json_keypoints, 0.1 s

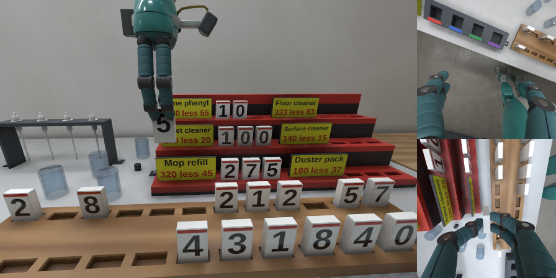R 493 -72 171, -4 1 -100, -95 30 4, 7, tips 0 -12 145, 12 12 146, -12 12 147. L 361 320 295, 0 0 -100, 0 -100 0, 126, tips 0 75 145, 12 -74 147, -12 -74 147. Base. Head -21 18. Camera 195 -34 216, 89 -34 -31, -36 -93 0
{"right": {"points": [497.0, -73.2, 290.7, 505.5, -76.2, 170.3, 479.9, -68.0, 171.3], "thumb": [0.0, -12.1, 145.3], "index": [11.5, 12.1, 146.3], "middle": [-11.5, 11.6, 146.8]}, "left": {"points": [360.7, 319.8, 415.1, 361.3, 247.0, 294.9, 361.3, 393.1, 295.2], "thumb": [0.0, 75.1, 145.4], "index": [11.5, -74.1, 146.5], "middle": [-11.5, -74.1, 146.5]}, "base": [0.0, 0.0, 0.000], "head": [-0.367, 0.314]}

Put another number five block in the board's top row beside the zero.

{"right": {"points": [518.2, -123.9, 314.7, 523.3, -126.2, 194.5, 504.3, -120.0, 195.2], "thumb": [0.0, 0.2, 140.0], "index": [11.5, 2.6, 142.8], "middle": [-11.5, 0.7, 142.8]}, "left": {"points": [360.7, 319.8, 415.1, 361.2, 247.0, 294.9, 361.2, 393.1, 295.3]}, "base": [0.1, -0.1, 0.000]}
